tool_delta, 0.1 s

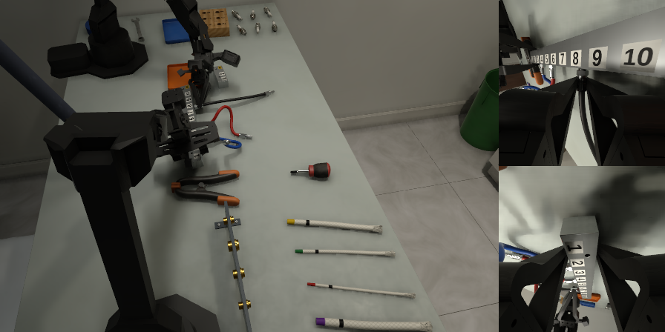R -135 650 598, 8 90 43, -97 18 -19, 30. L -134 645 776, 4 67 -74, 2 74 67, 10. Camera 672, 0 76 65, 100 0 0

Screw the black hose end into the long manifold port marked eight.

R500500500500500500496 L500501501502500500515
